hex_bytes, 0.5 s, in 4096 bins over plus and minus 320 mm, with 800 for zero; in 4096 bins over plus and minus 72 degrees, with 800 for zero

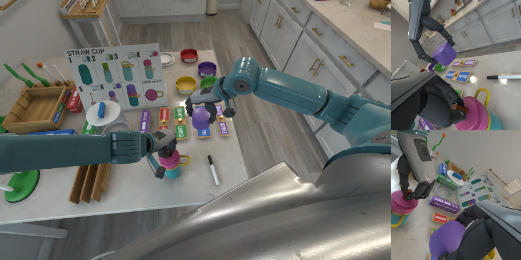R 20 467 384, 0 100 0, -89 0 45, 61, tips 15 8 124, 21 84 125, 4 84 125. L -91 524 272, 0 100 1, -46 1 -89, 5, tips 14 -36 125, 21 -56 125, 5 -55 124. Base. Camera 1569, 0 82 57, 100 0 0

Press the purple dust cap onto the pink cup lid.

80080080080080080084E8008008008008008008008008007FE7FD848800800800FFF8087EE7F98008008008007EE807800800800
